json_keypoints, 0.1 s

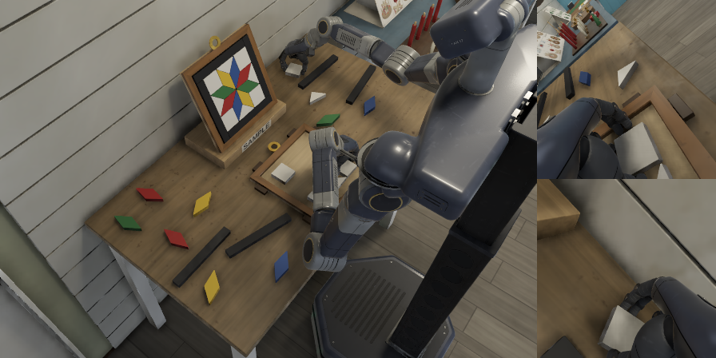R 701 -333 18, 0 0 -100, 97 25 0, 50, tips 15 13 124, 23 78 125, 6 78 125, -10 41 62, -21 40 56. L 310 -70 26, -1 -1 -100, 0 100 -1, 60, tips 15 -9 124, 24 -84 125, 6 -84 125, -10 -39 63, -21 -39 58. Base. Camera -108 822 1243, 37 -46 -80, -78 -62 0
{"right": {"points": [701.5, -334.0, 138.0, 667.5, -342.4, 18.0, 735.4, -324.5, 18.1], "thumb": [14.7, 12.9, 124.2], "index": [23.4, 78.0, 125.4], "middle": [6.0, 78.2, 125.3], "ring": [-9.9, 40.6, 62.0], "little": [-20.8, 39.6, 55.8]}, "left": {"points": [310.8, -68.3, 146.2, 310.1, -29.7, 25.8, 310.1, -109.8, 26.7], "thumb": [14.9, -8.9, 124.4], "index": [24.2, -84.5, 125.2], "middle": [6.2, -83.8, 125.1], "ring": [-9.7, -39.3, 62.9], "little": [-21.2, -38.7, 58.0]}, "base": [0.0, 0.0, 0.000]}

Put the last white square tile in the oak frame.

{"right": {"points": [701.5, -333.9, 138.1, 674.6, -340.6, 18.1, 728.2, -326.4, 18.1], "thumb": [15.7, 20.9, 124.2], "index": [23.7, 73.7, 124.5], "middle": [5.7, 74.6, 124.6], "ring": [-9.9, 40.6, 59.0], "little": [-21.2, 39.5, 54.6]}, "left": {"points": [310.5, -68.9, 150.8, 309.8, -30.3, 30.3, 309.7, -110.5, 31.3], "thumb": [15.1, -9.2, 124.4], "index": [24.2, -84.7, 125.2], "middle": [6.1, -83.2, 125.1], "ring": [-9.7, -39.3, 64.9], "little": [-20.9, -38.9, 58.8]}, "base": [-0.1, 0.0, 0.000]}
